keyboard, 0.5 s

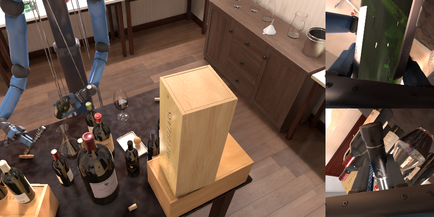R -720 1266 928, 86 28 -44, 10 75 66, 27. L -611 1231 1145, -78 22 -58, 59 58 -57, 77. Base. Camera 2188, 1 73 69, 100 -1 0

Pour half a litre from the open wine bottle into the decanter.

R> x27 L> d24 f17 w16 k12 l13 x10
